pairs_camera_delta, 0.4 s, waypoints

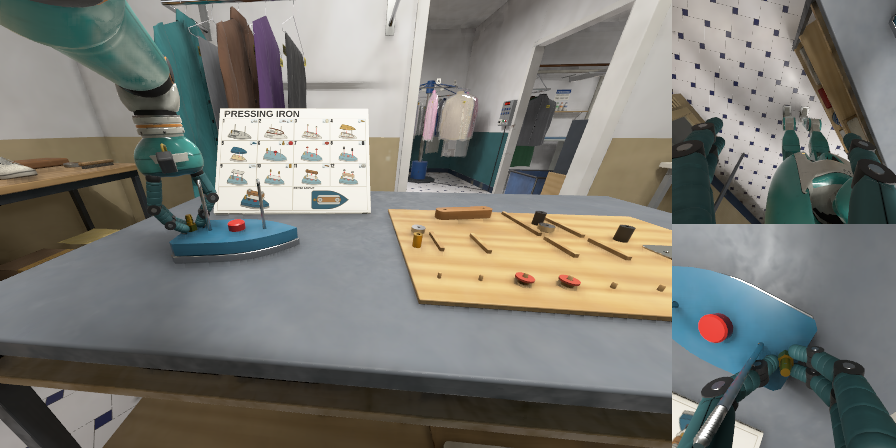R -267 -4 412, 2 91 42, -83 25 -50, 9, tips 0 -14 145, 12 13 146, -12 12 146. L -277 -60 -103, 0 92 39, 62 -31 72, 126, tips 0 75 145, 12 -74 147, -12 -74 147. Base. Head -52 23. Camera 212, 0 -92 -39

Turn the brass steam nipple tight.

R: position x=-2 y=-1 z=+0 rotation rx=-0.9 ry=-30.1 rz=-13.8 grip=+8 thumb thumb_x=+0 thumb_y=-3 thumb_z=-1 index index_x=+0 index_y=+4 index_z=+0 middle middle_x=+0 middle_y=+4 middle_z=+0 | L: position x=+0 y=+0 z=+0 rotation rx=-0.1 ry=-0.1 rz=+0.2 | base forward=+0 left=+0 turn_left=+0.0 | head pan=+0.1 tilt=+0.0
